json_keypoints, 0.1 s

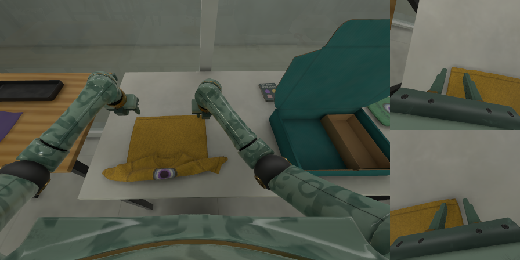R 558 -41 35, 34 1 -94, 2 -100 -1, 38. L 548 269 69, 34 -1 -94, 1 -100 1, 39. Base. Head 0 57. Camera 134 0 566, 54 0 -84, 0 -100 0
{"right": {"points": [516.8, -42.4, 147.5, 557.3, -11.5, 35.1, 558.4, -69.7, 34.5]}, "left": {"points": [506.5, 270.3, 181.8, 548.3, 239.7, 69.6, 547.5, 298.9, 68.8]}, "base": [0.0, 0.0, 0.000], "head": [-0.001, 0.998]}

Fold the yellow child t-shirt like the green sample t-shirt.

{"right": {"points": [516.8, -45.1, 144.9, 557.0, -10.9, 33.3, 558.6, -69.0, 31.2]}, "left": {"points": [506.3, 274.2, 157.7, 547.6, 241.4, 45.9, 547.4, 300.5, 44.2]}, "base": [0.0, -0.1, 0.000], "head": [0.000, 0.996]}
